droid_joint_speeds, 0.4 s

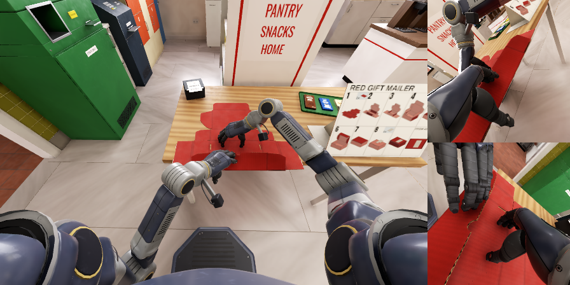R joints 36 58 -67 80 82 -80 -51, 502 -86 818, 1 0 -100, 9 100 0, 71, tips 15 5 126, 21 89 126, 4 93 125, -13 96 122, -27 97 106. L joints 33 0 -69 125 9 -72 -8, 361 -45 836, 20 -21 -96, -67 68 -29, 96, tips 15 10 123, 21 -104 125, 4 -104 125, -10 -106 121, -28 -104 102. Torso joints 489. Base. Head 0 52. Camera 104 -1 1344, 62 0 -79, 0 -100 0

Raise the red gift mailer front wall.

[0.00, 0.00, 0.00, -0.01, 0.00, 0.00, 0.00, 0.29, 0.000, -0.035, 0.001, -0.001, 0.020, -0.001, 0.001, 0.005, 0.000, 0.000, 0.000, 0.000, 0.000, 0.000, 0.000, -0.21, 0.52, 0.04, -0.13, 0.19, -0.20, 0.42, 0.00, 0.000, 0.000, 0.000, 0.000, 0.000, 0.000, 0.000, 0.000, 0.000, -0.003, 0.001, 0.001, 0.000, 0.000, 0.000, -0.001, 0.000, 0.000, 0.000, 0.00, 0.00]
